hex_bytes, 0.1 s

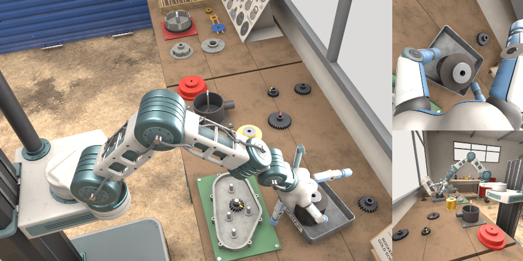R 251 938 568, 52 84 16, 32 -1 -95, 105, tips 0 -62 157, 124 0 138, 0 62 157, -123 0 139. Camera 1024, -6 74 67, 100 7 0

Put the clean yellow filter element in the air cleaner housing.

83F80179F800800800580800800800800800800800800800800800800
